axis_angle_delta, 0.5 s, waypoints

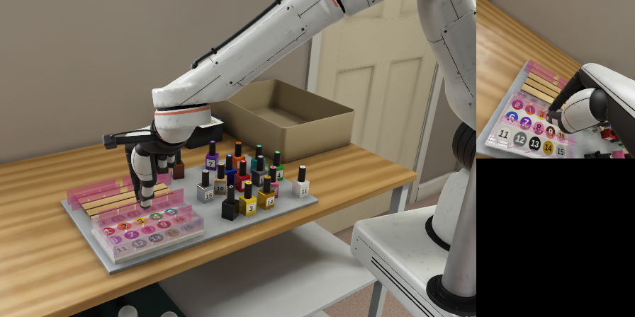R 383 551 90, 10 2 -100, 99 9 10, 0, tips 22 56 176, 24 74 179, 9 64 89, -15 60 80, -31 59 73. Camera -487 717 593, 83 -35 -43, -37 -93 4

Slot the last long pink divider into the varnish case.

position: 0.0 0.0 -1.0; gripper: 0.0; thumb: 0.2 1.7 -0.6; index: 0.3 -1.6 -0.6; middle: 0.0 0.0 0.0; ring: 0.0 0.0 0.0; little: 0.1 0.0 0.0
